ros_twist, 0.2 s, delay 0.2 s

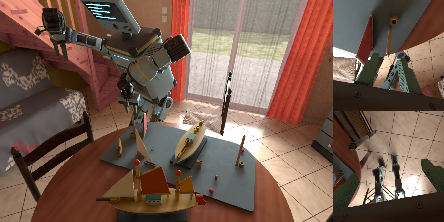R 476 -114 463, 0 0 -100, 0 -100 0, 110. L 299 279 190, -21 -15 -97, 55 -83 1, 35. Base. Camera 858 1113 779, -61 -60 -51, -71 71 1

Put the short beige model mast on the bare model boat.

right_twist: {linear: {x: 0.000, y: 0.000, z: 0.000}, angular: {x: 0.00, y: 0.00, z: 0.00}}
right_gripper: {position: 0.110}
left_twist: {linear: {x: 0.000, y: 0.000, z: -0.015}, angular: {x: 0.02, y: 0.02, z: 0.00}}
left_gripper: {position: 0.035}
cmd_vel: {linear: {x: 0.000, y: 0.000}, angular: {z: 0.00}}
